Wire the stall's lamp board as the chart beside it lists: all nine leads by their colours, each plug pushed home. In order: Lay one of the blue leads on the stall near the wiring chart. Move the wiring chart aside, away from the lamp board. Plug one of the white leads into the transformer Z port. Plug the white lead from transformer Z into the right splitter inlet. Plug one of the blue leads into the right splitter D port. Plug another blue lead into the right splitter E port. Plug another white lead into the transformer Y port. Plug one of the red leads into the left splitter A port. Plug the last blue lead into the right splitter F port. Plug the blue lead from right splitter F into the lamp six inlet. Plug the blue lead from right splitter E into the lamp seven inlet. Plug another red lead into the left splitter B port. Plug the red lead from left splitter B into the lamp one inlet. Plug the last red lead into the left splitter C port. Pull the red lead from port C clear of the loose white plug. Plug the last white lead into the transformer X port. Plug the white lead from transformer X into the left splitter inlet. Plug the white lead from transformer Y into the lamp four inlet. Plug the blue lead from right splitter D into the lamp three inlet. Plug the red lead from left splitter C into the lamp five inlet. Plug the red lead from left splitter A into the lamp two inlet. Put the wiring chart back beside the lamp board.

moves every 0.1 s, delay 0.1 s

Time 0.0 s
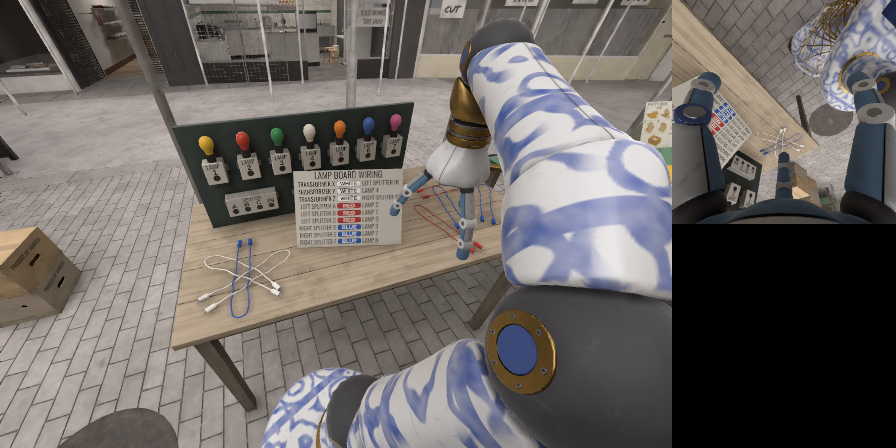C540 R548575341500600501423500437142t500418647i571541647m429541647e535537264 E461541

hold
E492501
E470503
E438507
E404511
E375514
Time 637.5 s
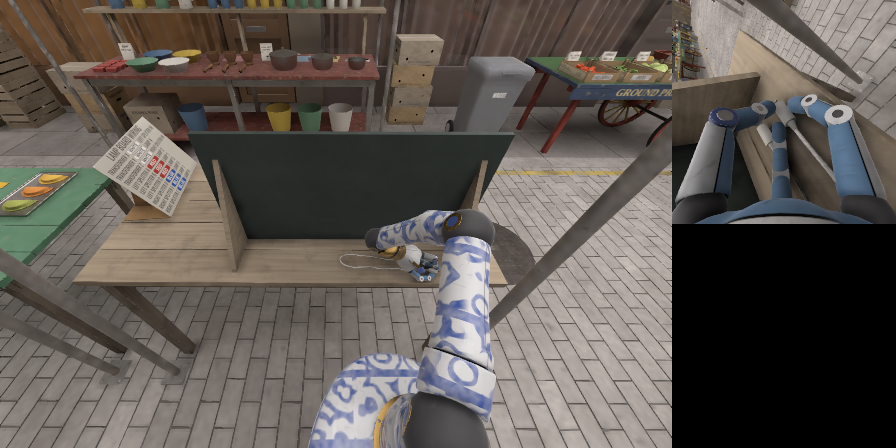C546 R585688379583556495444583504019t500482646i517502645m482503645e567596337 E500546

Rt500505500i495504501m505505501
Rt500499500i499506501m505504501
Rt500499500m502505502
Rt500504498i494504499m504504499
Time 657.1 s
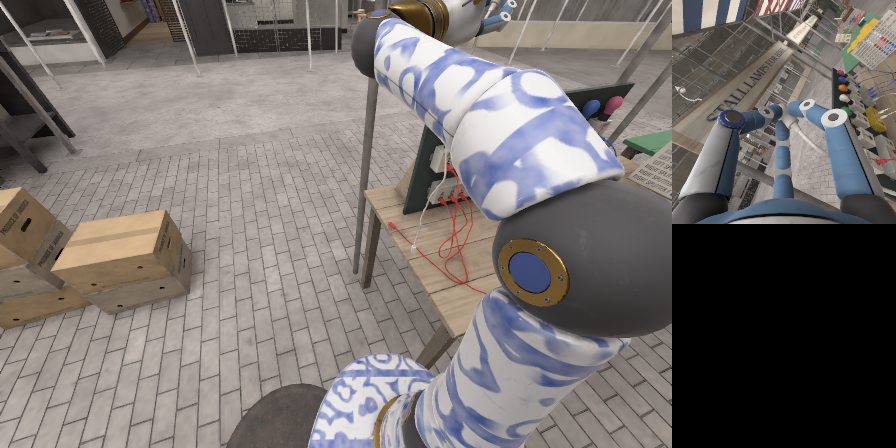C546 R565508386581482556514598510011t500489644i513505646m485506646e540533275 E500546

B462465462
B464467464
B467469467
B470472470
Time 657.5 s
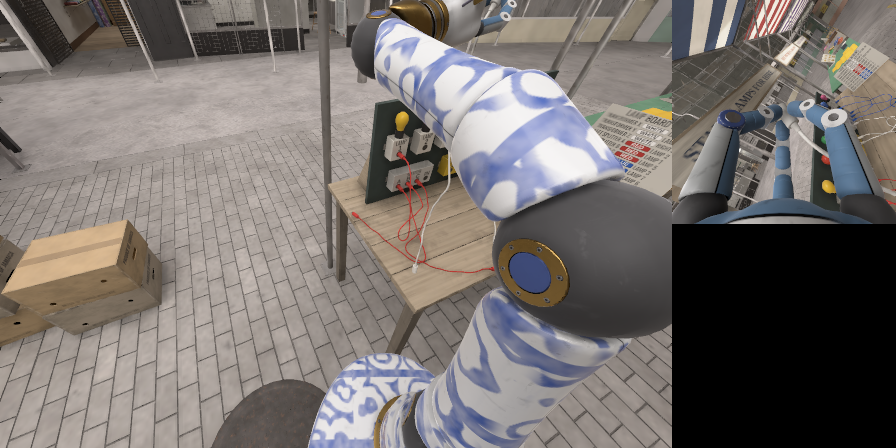C546 R565508386581482556514598510011t500489644i513505646m485506646e540533275 E500546

B474476474
B478480478
B483485483
B489489489
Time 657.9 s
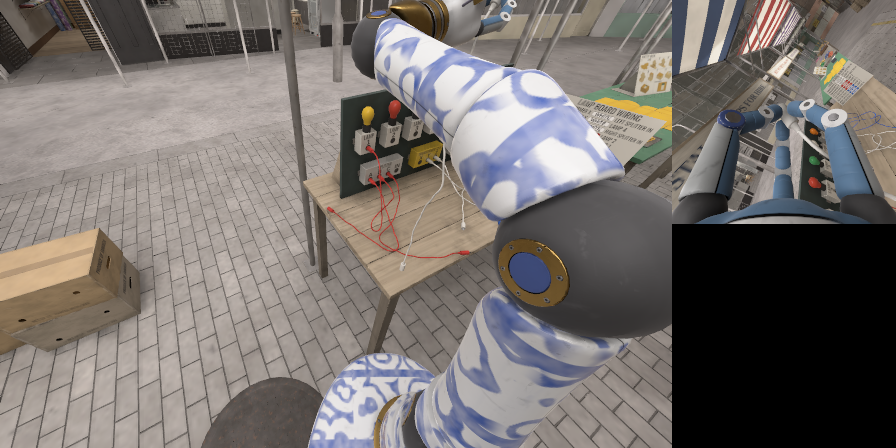C546 R565508386581482556514598510011t500489644i513505646m485506646e539533275 E500546

B494494494
B499496499
B502494503
B505487507
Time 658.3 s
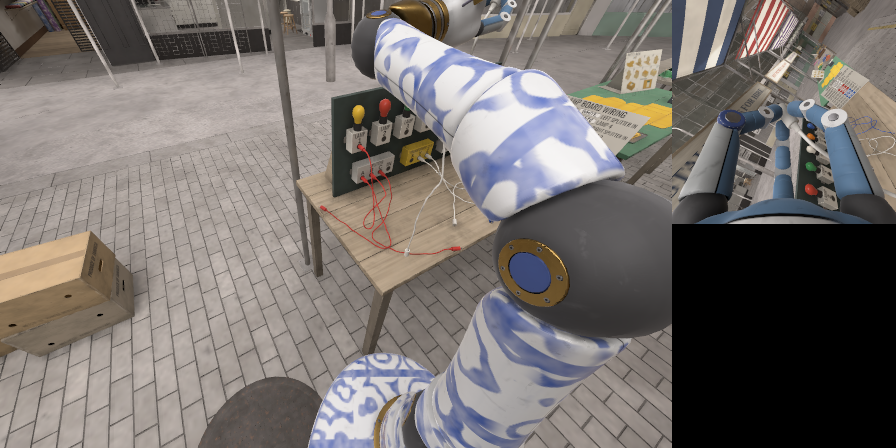C546 R565508386581482556515598510011t500489644i513505646m485506646e540533275 E500546

B507480511
B509473514
B512466518
B514460521
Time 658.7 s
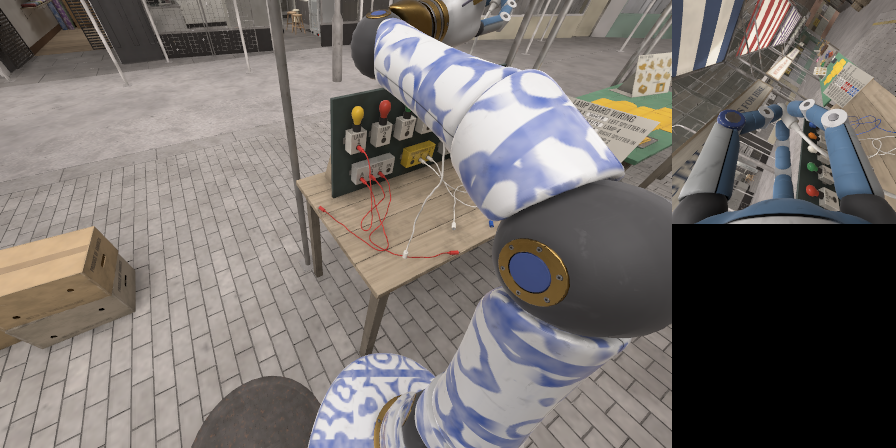C546 R565508386581482556515598510011t500489644i513505646m485506646e540533275 E500546

B516454524
B518449527
B521444530
B522439531
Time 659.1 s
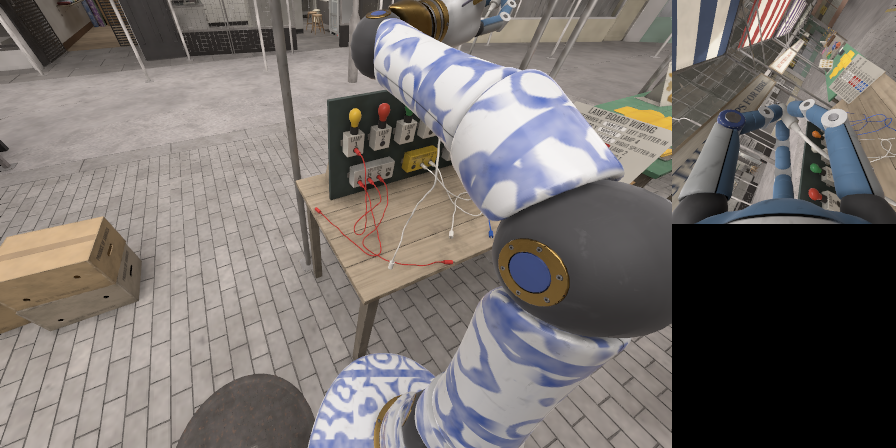C546 R565508386581482556514598510011t500489644i513505646m485506646e540533275 E500546

B523436533
B524433535
B525431536
B526429537
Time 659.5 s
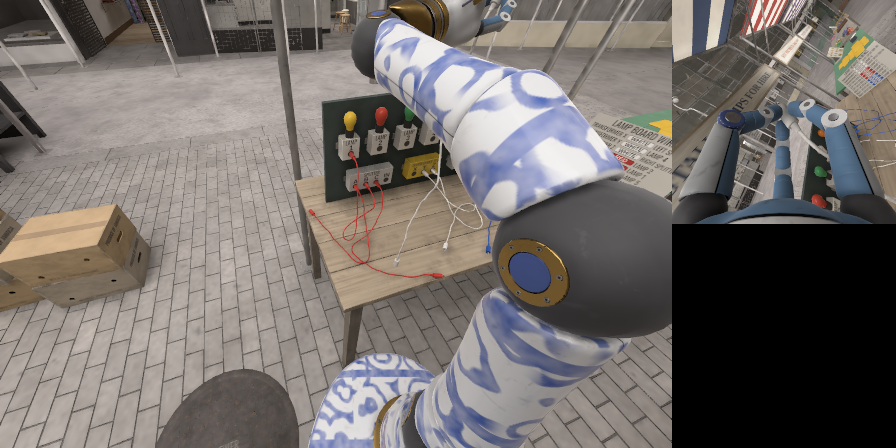C546 R565508386581482556514598510011t500489644i513505646m485506646e536533274 E500546

B526429537
B526429537
B525431536
B525432536
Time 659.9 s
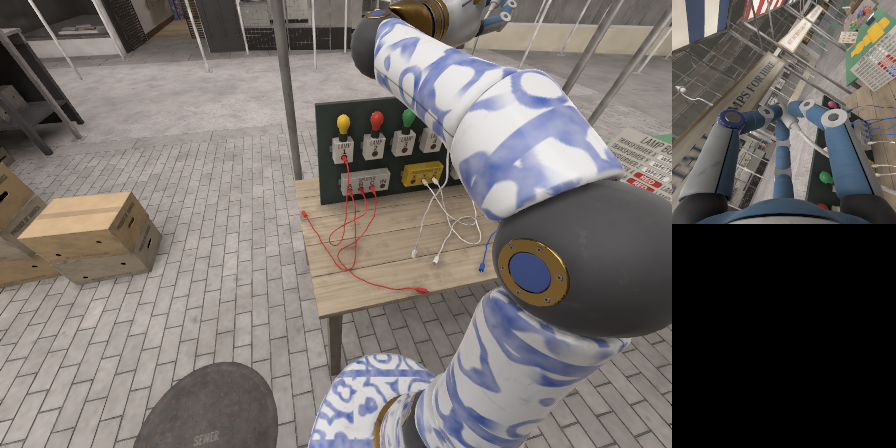C546 R565508386581482556514598510011t500489644i513505646m485506646e536533274 E500546

B524434535
B523437533
B521441530
B519445528
